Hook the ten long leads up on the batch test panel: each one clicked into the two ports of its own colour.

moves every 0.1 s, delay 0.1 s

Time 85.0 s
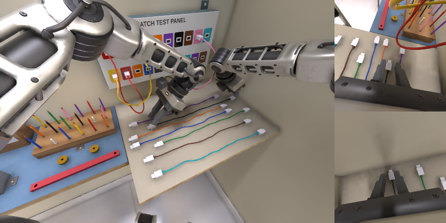C546 R575590366556579524540500408026e577523293 L485590326439574473459500591025e464513311 E509546

hold
L500500500
R500501500 L500502500
R500507500 L500508500
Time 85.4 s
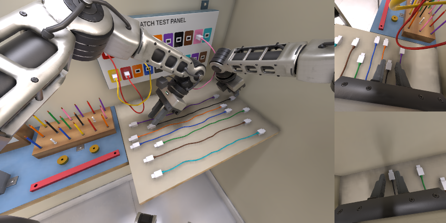C546 R575590366556579525540500408026e577523293 L485590326439574473459500591025e464513311 E509546

R500514500e496505502 L500514501
R500517500 L500516501
R500515500 L500514500
R501510500 L500510500e497512503
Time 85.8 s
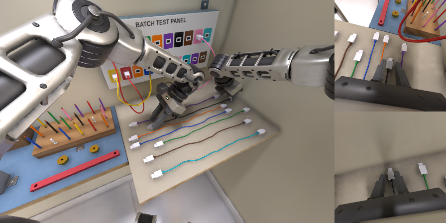C546 R575596366556579525540500408026e576525294 L485596326439574472459500591025e465517311 E509546

R500506500 L500507500e495511503
hold
hold
R500501500500499500474 L500503500501501500474
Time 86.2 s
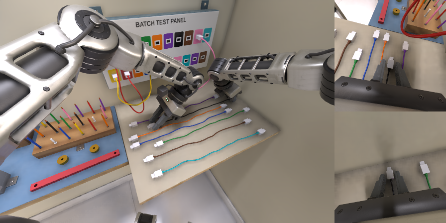C546 R575598366556579525540500408026e576527294 L486597326439574472459500591026e464520312 E509546

hold
hold
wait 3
R500494500 L500495500
R501486498 L501487499
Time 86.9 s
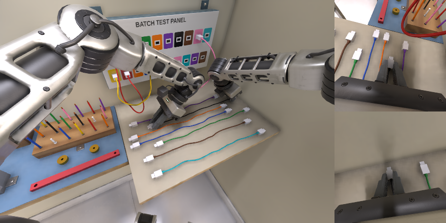C546 R575598366556579525541500409015e576526294 L486597326438574473460500592015e465520312 E509546

R502478494500497500500 L504479495500503500500
R503476488500493500500 L507477490500507500500
R505478482500489500500e527474485 L510478484499511500500
R507481477500486500500e532474480 L513481480499514500500
